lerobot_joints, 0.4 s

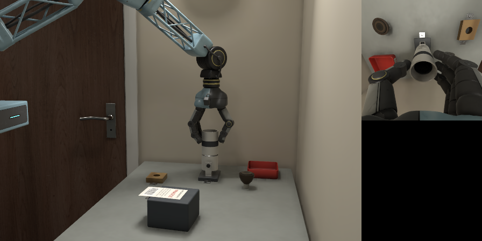R joints -23 53 13 74 -12 54 -133, 766 416 993, 0 1 -100, -99 16 0, 58, tips 0 -39 176, 30 36 178, 0 42 178, -30 36 178. Torso joints 597. Camera 858 -1001 1272, -14 98 -15, 99 14 0
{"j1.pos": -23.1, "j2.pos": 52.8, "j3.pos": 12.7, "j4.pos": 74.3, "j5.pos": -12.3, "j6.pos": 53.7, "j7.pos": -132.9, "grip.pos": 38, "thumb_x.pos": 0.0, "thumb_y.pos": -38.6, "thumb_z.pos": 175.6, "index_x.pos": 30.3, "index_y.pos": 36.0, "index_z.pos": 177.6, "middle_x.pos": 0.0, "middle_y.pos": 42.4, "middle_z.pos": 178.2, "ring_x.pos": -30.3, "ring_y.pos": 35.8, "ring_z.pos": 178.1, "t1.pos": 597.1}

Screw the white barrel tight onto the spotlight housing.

{"j1.pos": -23.8, "j2.pos": 52.5, "j3.pos": 11.4, "j4.pos": 74.6, "j5.pos": -11.0, "j6.pos": 53.5, "j7.pos": -128.1, "grip.pos": 25, "thumb_x.pos": 0.0, "thumb_y.pos": -1.9, "thumb_z.pos": 161.7, "index_x.pos": 30.3, "index_y.pos": 17.2, "index_z.pos": 173.4, "middle_x.pos": 0.0, "middle_y.pos": 17.1, "middle_z.pos": 173.0, "ring_x.pos": -30.3, "ring_y.pos": 17.0, "ring_z.pos": 173.3, "t1.pos": 597.1}
